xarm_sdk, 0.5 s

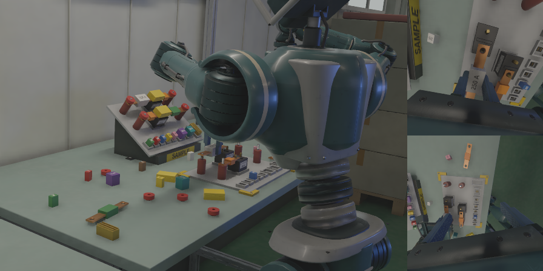R 348 -315 261, 0 0 -100, -85 -53 0, 110. L 449 -141 72, 1 0 -100, -97 -26 0, 29. Base. Camera -612 906 480, 71 -67 -24, -67 -74 7
right.set_servo_cartesian([347.9, -315.0, 260.8, -179.9, -0.3, -58.3])
right.set_gripper_position(850)
left.set_servo_cartesian([449.5, -140.5, 72.2, -179.7, -0.3, -75.0])
left.set_gripper_position(227)
base.move(0.0, 0.0, 0.0)

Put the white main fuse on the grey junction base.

right.set_servo_cartesian([347.9, -314.8, 260.9, -179.8, -0.3, -58.3])
left.set_servo_cartesian([449.1, -140.2, 60.7, -179.8, -0.3, -75.1])
left.set_gripper_position(7)
base.move(-0.2, -0.1, 0.0)
